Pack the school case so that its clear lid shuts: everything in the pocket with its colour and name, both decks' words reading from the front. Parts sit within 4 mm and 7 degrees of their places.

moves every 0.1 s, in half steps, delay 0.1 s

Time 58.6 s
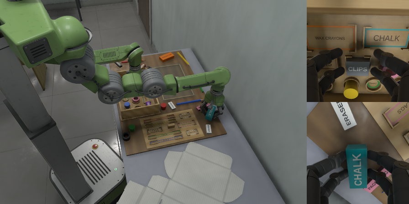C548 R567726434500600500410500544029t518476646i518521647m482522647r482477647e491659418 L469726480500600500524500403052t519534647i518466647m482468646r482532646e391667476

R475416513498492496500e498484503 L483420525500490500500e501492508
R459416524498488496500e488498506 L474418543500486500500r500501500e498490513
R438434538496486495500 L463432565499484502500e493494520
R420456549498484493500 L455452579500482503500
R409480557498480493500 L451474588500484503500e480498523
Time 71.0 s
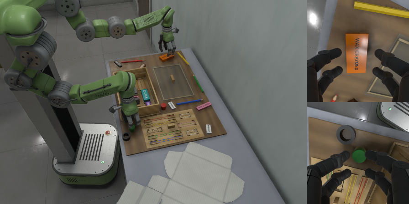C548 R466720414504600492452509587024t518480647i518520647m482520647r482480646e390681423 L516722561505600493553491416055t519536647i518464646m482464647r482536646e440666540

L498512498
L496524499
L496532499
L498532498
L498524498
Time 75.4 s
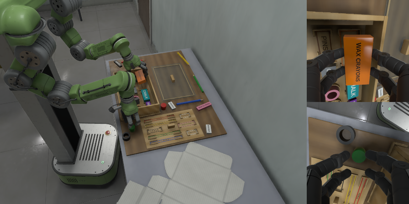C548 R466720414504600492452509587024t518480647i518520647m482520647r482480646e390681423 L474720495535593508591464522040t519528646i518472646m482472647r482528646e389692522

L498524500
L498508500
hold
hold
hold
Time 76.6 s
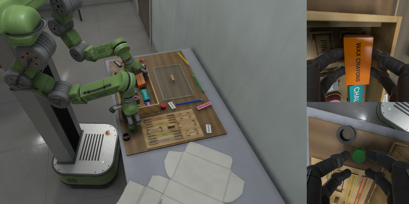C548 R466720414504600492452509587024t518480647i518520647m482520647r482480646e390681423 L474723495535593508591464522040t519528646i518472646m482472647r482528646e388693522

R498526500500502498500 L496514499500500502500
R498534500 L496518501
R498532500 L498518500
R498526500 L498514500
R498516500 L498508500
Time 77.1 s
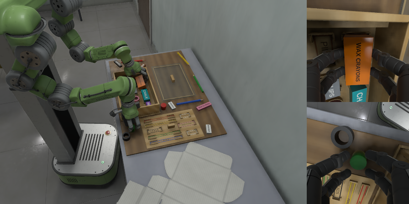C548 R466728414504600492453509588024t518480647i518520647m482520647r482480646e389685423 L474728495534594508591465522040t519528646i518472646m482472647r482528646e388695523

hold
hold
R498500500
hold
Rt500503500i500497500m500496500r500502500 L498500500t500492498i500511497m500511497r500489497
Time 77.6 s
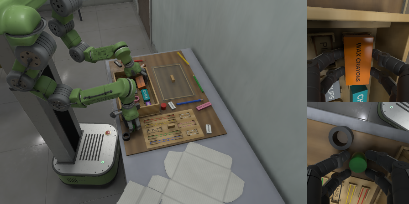C548 R466729414504600492453509588024t518480647i518520647m482520647r482480646e389686423 L474728495534594508591465522040t519528646i518472646m482472647r482528646e387695523

Rt500505500i500494500m500494500r500505500 Lt500497499i500504499m500504499r500496499
Rt500505500 Lt500501500i500499500m500499500r500501500
Rt500505500i500495500m500495500r500505500 Lt500501500i500499500m500499500r500501500
Rt500502499i500497499m500496499r500502499 Lt500502500i500498500m500498500r500502500
Rt500505498i500492497m500491497r500507498 Lt500502500i500498500m500498500r500502500
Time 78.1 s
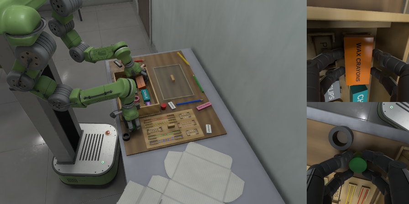C548 R466729414504600492453509588013t518486647i518514647m482514647r482485646e389686423 L474728495534594508591465522044t519530647i518470646m482470647r482530646e387695523

Rt500507498i500490496m500490496r500509497 Lt500503500i500497500m500497500r500503500
Rt500505499i500493498m500493498r500507498
R498496500t500505498i500493498m500494498r500506498 L498496500t500501500
R498486500t500504498i500495498m500496498r500504498 L498488500m500498500r500502500e502492500
R500474500t500502499i500497499m500497499r500502499e500492500 L498476500r500502500e504486497
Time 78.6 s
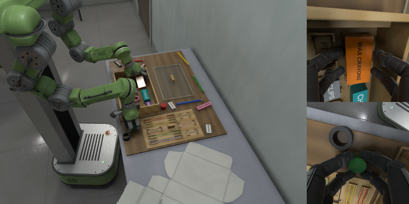C548 R466728414504600492453509588007t519488646i518511646m482510646r482488645e389686423 L474728495534594508591465522050t519533647i518467646m482468647r482532646e387695523

R506454501i500498499m500499499r500501499 L502454500500504500500r500502500
R517438504500502500500r500501500 L508438499501508504500
R541430506500506500500i500497499m500498499r500502499 L526432498499512506500r500501500
R562434512500506500500t499503499i500495498m500496499r500504499 L541440502497516508500
R564448525500506500500t499504499i500494498m500495499r500505499 L542456526498520512500
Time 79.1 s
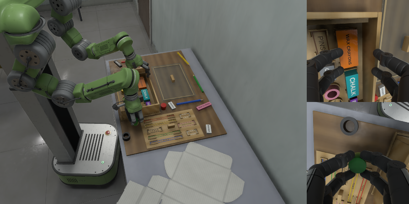C548 R474712415504600492456509589008t519488646i518512646m482511646r482488645e400677423 L478713494531595505594469514050t519533647i518467646m482467647r482534646e396688519

R550466543500508500500t499505498i500493497r500506498 L536472556500524514500
R520476570500508500500i500494498m500495498r500505498 L528486583500530516500
R490482590500508500500t500503499i500496499m500496499r500503499 L520494598500536518500
R471488599500510498500t500502499i500497499m500498499r500501499 L512500603500538518500
R466494602502510500500r500501500 L502506601502536518500
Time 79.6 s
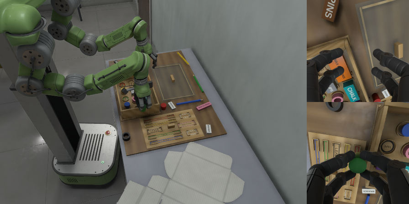C548 R480707432503600491462509592007t519488646i518512646m482511646r482489645e407672426 L486710513517599498598483490050t519533647i518467646m482467647r482534646e404681520

R463500600502510500500t500501500i500497499m500499499r500501500 L481516594506534517500
R461502598502510500500 L461526580506532515500
R455508595502510500500t499502499m500498499r500503499 L453538555506526511500
R446516588502510502500i500498499r500502499 L456544532505518509500
R434526566502508502500t499501499m500499500r500501499 L470538514505512505500
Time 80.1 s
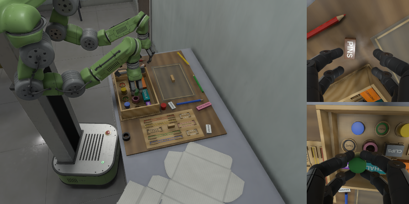C548 R469708459503600491471510595008t519488646i518512646m482511646r482488646e403672432 L478717534502600498593497462050t519533647i518467646m482467647r482534646e404675525

R431536542502506500500e460522489 L486528504
R440548516500504500500t500504499i500495499m500496499r500504499e457524482 L496514499502502502500
R456554502500504502500t500507498i500492497m500492497r500508497e465524481 Le502496500
R477544497t500508497i500490496m500491496r500509496e478518487 L500498498500500500500
R492532497t500506498i500492497m500492497r500507497e489512493
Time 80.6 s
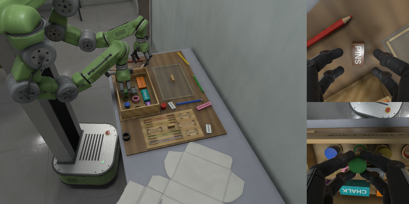C548 R454720466502600491476509597006t519489646i518511646m482510646r482489645e392679429 L475722535500600500591500458050t519533647i518467646m482467647r482534646e401677524

R496516499t500503499i500494498m500495499r500504499
R498504500502500500500t500502500i500496499m500496499r500502500
Rt500501499i500497499m500497499r500501500
Rt499501499i500498499m500498499r500501500
Rt499501500i500499500m500499500r500501500
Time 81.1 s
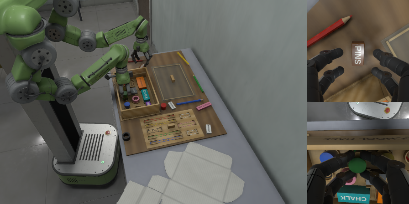C548 R454722466502600492476509597007t519488646i518511646m482510646r482488646e392680428 L475722535500600500591500459050t519533647i518467646m482467647r482534646e401678524

Rt499501500m500500499r500501500
R498502498t500501500i500499500m500500499r500499500 L498502498t500495500i500505500m500505500r500495500
R496510499500500498500i500499500 L497512496500502498500
R496516499501500496500m500500501 L497520496t500495500m500505500
R496518501i500500499m500500501 L498526498t500498500m500502500
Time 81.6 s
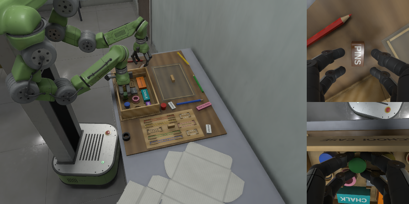C548 R454724466503600492476509597008t519487647i518512647m482511646r482487646e391681428 L475724535500600500591500458042t519529647i518471646m482471647r482530646e401678524

R498516500t499500500 L498526498t500495499i500507499m500507499r500493499
R500512500 L498524500t500499500i500501500m500501500r500499500
R500506498 L498518500r500499500
R498502498 L498510500
Ri500500501 L498506498t500501500
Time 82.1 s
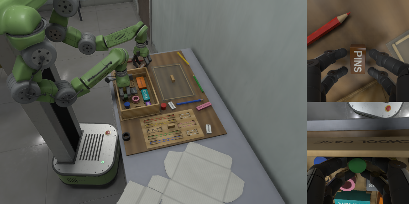C548 R454727466504600492476508597009t518487647i518512646m482512647r482487646e391683428 L475730535500600500591500458036t519526646i518474646m482474646r482527646e400682524

hold
hold
hold
hold
Lt500498500i500502500m500502500r500498500
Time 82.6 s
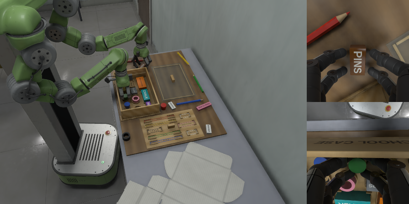C548 R454727466504600492476508597009t518487647i518512647m482512647r482487646e390684427 L475731535501600500591499458037t519527646i518473646m482473646r482527646e400682524

Lt500495500i500504500m500505500r500496500
Rt500499500i500501500m500501500 Li500504500
Rt500498500i500502500m500502500r500498500 L498498500t500495500i500504500m500505500r500496500
Rt500497500i500503500m500503500r500497500 Lt500496500i500504500m500505500r500496500
Rt500497500i500503500m500503500r500496500 Lt500496500i500504500m500505500r500496500
Rt500494500i500506500m500507500r500493500 Lt500498500i500504500m500505500r500496500
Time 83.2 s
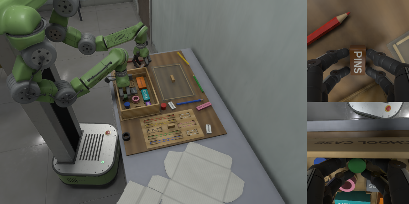C548 R454727466504600492476508597013t518485647i518514647m482513647r482485646e390684427 L475731535501600500591499458026t519520646i518478646m482479646r482522646e400682524

Rt500493500i500507500m500508500r500492500 Lt500498499i500503499m500504499r500497499
Rt500495500r500495501 Lt500494498i500509497m500509497r500491497
Lt500490496i500514495m500514494r500486495
R498496500 Lt500490496i500514495m500514494r500486495
R498488500 Lr500486495
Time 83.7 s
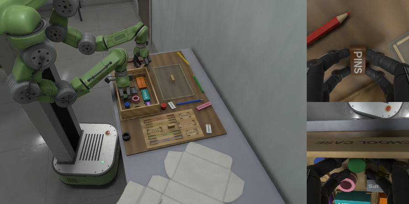C548 R454727466504600492476508597027t518478647i518521647m482521647r482478647e390684427 L475731535500600500591500458023t519519646i518480646m482481646r482520646e400682524

R498476500
R502454502
R507432505502500502500
R518418516
R532414526502500502500
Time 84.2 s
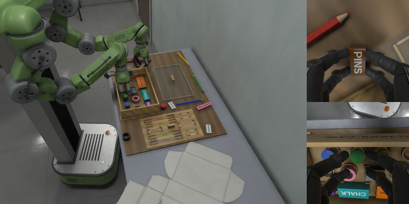C548 R455716467503600493476507597028t518478647i518522647m482522647r482478647e394675430 L475731535501600500591499458022t519518646i518480646m482481646r482520646e400682524

R550422538504500501500 L498488500
R561434548506500501500 L500474500
R570448553506500501500 L504452499500496500500
R576460552506500501500 L512434496500492500500
R578474536506500501500 L527424490500488500500
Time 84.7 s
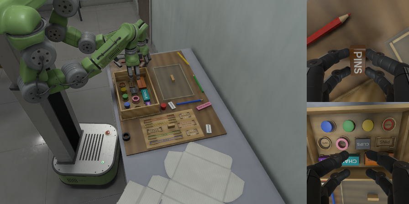C548 R471698479501600497476503597028t518478647i518522647m482522647r482478647e412662442 L476723535501600500592499460022t519518646i518480646m482481646r482520646e402678524

R576484512508500501500 L542422482500484500500
R571492472508500501500e546482498 L547434461500480498500e535476501
R566494436508500499500e535482477 L540450440500478498500
R559496417508500499500 L521464416498476500500
R556500409506500499500 L500476401498474498500
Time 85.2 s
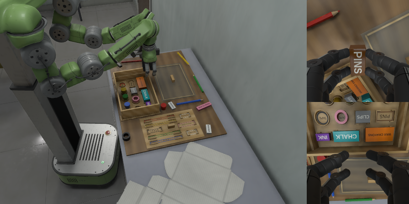C548 R491695474499600503476497597028t518478647i518522647m482522647r482478647e425657441 L487707525501600500597499476022t519518646i518480646m482481646r482520646e413670522

R554500410504500499500 L486486397499472496500
R551500414504500499500 L478494398500472498500
R545512429504500499500e528488472 L469502405500474498500
R535530445502502500500 L456508419500476498500
R519558465 L437514450498478498500e453514498
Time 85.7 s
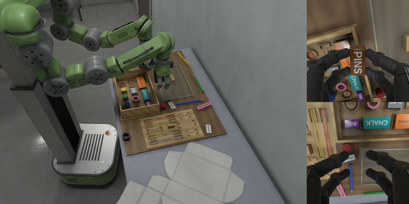C548 R505697453498600508476492597028t518478647i518522647m482522647r482478647e433655433 L482705498504600501600496501022t519518646i518480646m482481646r482520646e409673516

R508580483500500500500e501532496 L421522483498478500500e433516513
R499586496e497516496 L418536507498480500500e426522522
R496576503 L428550518500482500500e427524526
R496556503e494522501 L448562517500486500500e441524522
R498534500 L469562508500490500500
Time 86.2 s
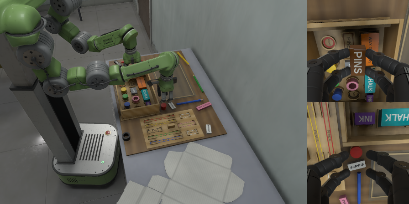C548 R507715449497600508477492597028t518478647i518522647m482522647r482478647e433661432 L464713495505600501598495518022t519518646i518480646m482481646r482520646e393678520

R500514500502500498500 L486548502500494500500
L496532501
L498514500
hold
hold
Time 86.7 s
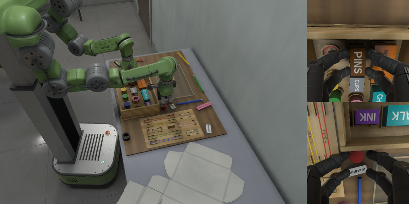C548 R507720449498600509477491597028t518478647i518522647m482522647r482478647e432663431 L460724497505600502597495523022t519518646i518480646m482481646r482520646e388683522

hold
hold
hold
R498512500t500501500i500499500m500499500r500502500 L496506499500502498500
R498526500 L495514497502504498500
R498532500 L498518498
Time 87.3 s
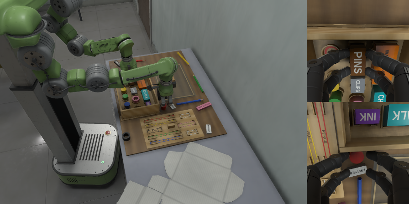C548 R507722449498600509477491597027t518478647i518521647m482522647r482478647e432663431 L460725496506600501597494522022t519518646i518480646m482481646r482520646e387684523

R498532498 L498516500
R498526498 L498512500
R498516500 L498510500
R498506500
hold
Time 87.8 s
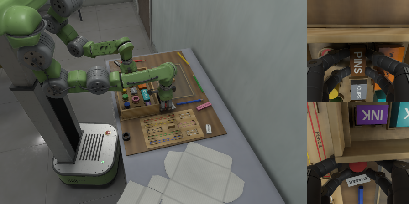C548 R507729449498600509477491597026t518479647i518521647m482521647r482479647e432667431 L460729496506600502597494521022t519518646i518480646m482481646r482520646e387686523

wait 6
Rt500505500i500494500m500495500r500506500 Lt500495499i500507498m500507498r500493498
Lt500499500i500501500m500501500r500499500
Rt500505500i500494500m500495500r500506500 Lt500501500i500499500m500499500r500501500
Rt500501499i500498499m500498499r500502499 Lt500501500i500498500m500499500r500502500
Rt500505499i500493498m500493498r500507498 Lt500502500i500498500m500498500r500502500
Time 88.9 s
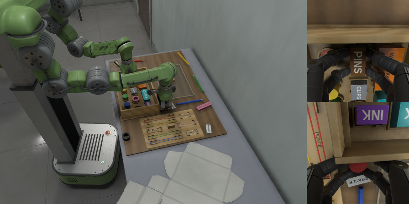C548 R507729449498600509477491597016t518484647i518516647m482517647r482485647e432667431 L460729496506600502597494521025t519520647i518479646m482480646r482521646e387686523

Rt500502500i500498500m500498500r500501500
Rt500501500i500497499m500497499r500503499
Rt500504498i500492497m500494498r500508497 Lr500501500
Rt500508496i500487494m500488495r500513494 Lt500501500m500499500
Rt500507497i500488495m500490496r500512495
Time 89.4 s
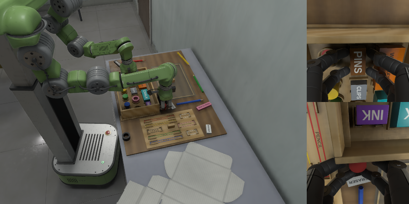C548 R507729449498600509477491597010t518486646i518512646m482512645r482488646e432667431 L460729496506600502597494521029t519522647i518477646m482478646r482523646e387686523

R498492500 L498492500
R498482500t500506498r500511496 L498480500t500501500m500499500
R498464500 L498460500i500499500m500499500
R498442500 L498436498t500501500m500499500
R498426500m500491497 L511426505t500501500m500499500r500501500
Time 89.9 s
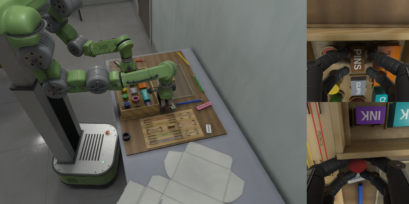C548 R507725449498600509477491597006t519488645i518510645m482510645r482490645e432666431 L460725496506600502597494521030t519523647i518477646m482477647r482523646e387684523

R498418500 L532434516
R491428505 L552456537500500502500
R476450519 L565478562
R457474536 L568492581500498502500e554492499
R439490553500500502500 L562496594498498502500e555496506
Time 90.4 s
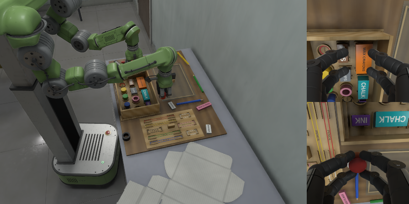C548 R505707451498600509477491597006t519488645i518510645m482510645r482490646e431658432 L470711504505600502598495521032t519524647i518476646m482476647r482524646e397675520

R424498563502500502500e452528515 L549498602498500502500e531496506
R419498568e449536513 L535500606500500502500e539490519
R419500568504500501500 L521502610500498502500
R419500568505500503500 L510504614500498502500
R419504568505500503500 L503510607
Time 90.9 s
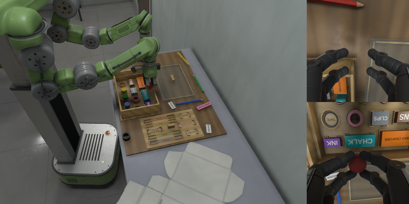C548 R486705468498599510477490597006t519488645i518510645m482510645r482490646e417664435 L482711531501600500597499523032t519524647i518476646m482476647r482524646e408672524

R419506568505500503500 L499514595502500502500
R418510566505498503500 L496516573
R418512566506498501500 L496518543
R417522558506500501500 L497514519
R416532546 L499506504
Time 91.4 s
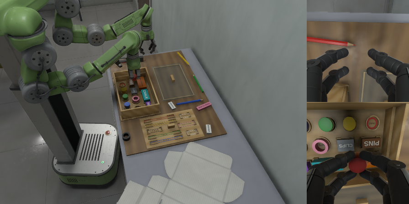C548 R462708488497599514476485596006t519488645i518510645m482510645r482490645e403672437 L482715554500600500597500523032t519524647i518476646m482476647r482524646e412673531

R425542531504500501500
R443550514
R466548505
R484538500
R494522499
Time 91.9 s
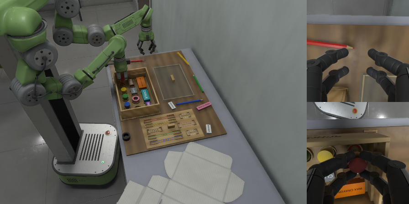C548 R447720494497599516477483596006t519488645i518510645m482510645r482490645e395681433 L483716555500600500597500523032t519524647i518476646m482476647r482524646e412673530

R498508498
hold
hold
hold
R498498498500500502500i501490497r501512495
L498498498
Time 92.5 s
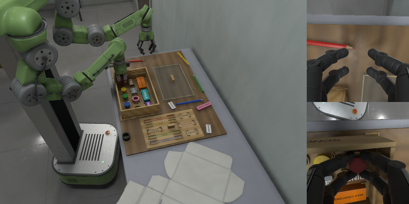C548 R447722494496599517477483596006t519488645i518510645m482510645r482490645e395681433 L483716555500600500597500523032t519524647i518476646m482476647r482524646e412673530

Rt500507498i500489496m500491496r500511495
L497498496
Rt500506498i500490496m500492497r500510496
Rt499504498i500492497m500494498r500508497
Rt499502499i500494498m500497499r500505498
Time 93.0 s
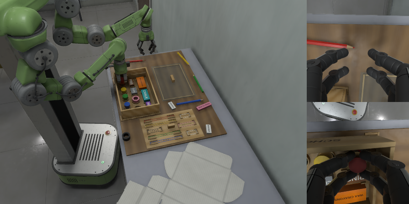C548 R447722494495599517477483596006t519489646i518511646m482510645r482490645e395681433 L482716554500600500597500523032t519524647i518476646m482476647r482524646e412673530

R498504498500500498500t499501500i500497499m500499500r500503499
R498510498499500494500t500501500i500498500r500502500
R498516498499498494500t500501500m500499500
R498518498i500498500m500500499r500502500
R498516498t499500500i500498499m500501500r500502499
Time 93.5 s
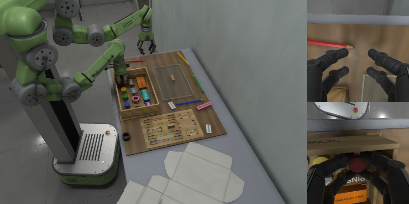C548 R447724494498599516476484596008t519488646i518512647m482511646r482489646e394682432 L482716554500600500597500523032t519524647i518476646m482476647r482524646e412673530

R498512498i500499499r500501499
hold
hold
Ri500499500r500501500
R498500498
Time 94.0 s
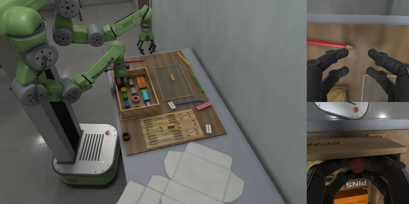C548 R447727494498599516476484596009t518487646i518512646m482512646r482489646e394684432 L483716554500600500597500523032t519524647i518476646m482476647r482524646e412673530

hold
Ri500499500r500501500 Lt500502500i500498500m500498500r500502500
Ri500500499r500500499
Rt500499500i500501500m500501500r500499500 Lm500498500
Rt500498500i500502500m500502500r500498500
Rt500497500i500503500m500503500r500497500
